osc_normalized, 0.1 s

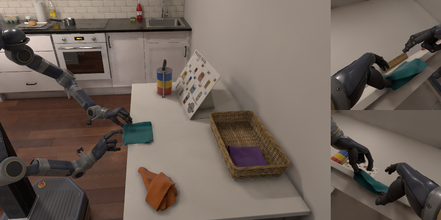R 556 -62 840, 88 42 -21, 19 9 98, 91, tips 15 -6 124, 24 100 125, 7 100 125, -10 40 66, -21 39 60. L 596 42 862, 75 -44 -50, -43 25 -87, 29, tips 15 -25 124, 24 -69 126, 6 -70 125, -10 -40 66, -22 -39 60. Base. Camera 713 -945 1604, 7 83 -55, 100 -8 0

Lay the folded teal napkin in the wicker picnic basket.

[0.000, 0.000, 0.000, 0.000, 0.000, 0.000, -0.90, 0.000, 0.000, 0.000, 0.000, 0.000, 0.000, 0.000, 0.000, 0.000, 0.000, 0.000, 0.000, 0.000, 0.000, 0.000, -0.006, 0.001, -0.001, 0.000, 0.000, 0.000, 0.57, 0.000, -0.047, -0.011, 0.000, 0.024, -0.005, 0.000, 0.024, -0.005, 0.002, -0.001, -0.017, 0.003, 0.000, -0.017, 0.000, 0.000, 0.000]
